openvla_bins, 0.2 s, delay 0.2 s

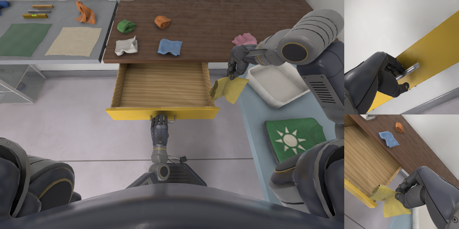R 206 -139 486, 0 45 89, -20 -87 44, 0, tips 17 37 124, 21 50 125, 5 46 125, -12 47 122, -28 49 109. L -38 33 698, 0 -51 86, 0 86 51, 24, tips 15 -27 124, 21 -66 125, 4 -67 125, -12 -67 121, -27 -68 109. Base. Head 0 63. Camera 1344, 0 -45 -89

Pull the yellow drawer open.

128 128 129 128 127 126 1 128 128 128 128 128 128 128 128 128 128 128 128 128 128 128 128 129 127 128 128 128 63 128 128 128 128 128 128 128 128 128 128 128 128 128 128 128 128 128 128 128 128
